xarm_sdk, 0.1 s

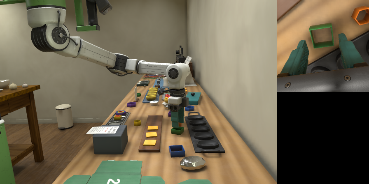R 811 116 50, 0 0 -100, 41 91 0, 56. Base. Camera 779 -837 386, -14 97 -20, 99 13 -6
arm.set_servo_cartesian([811.5, 115.5, 49.6, -179.9, -0.2, 156.0])
arm.set_gripper_position(508)
base.move(0.0, 0.0, 0.0)

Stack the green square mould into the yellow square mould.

arm.set_servo_cartesian([808.6, 115.5, 34.2, -179.9, -0.2, 155.0])
base.move(0.2, 0.1, 0.0)
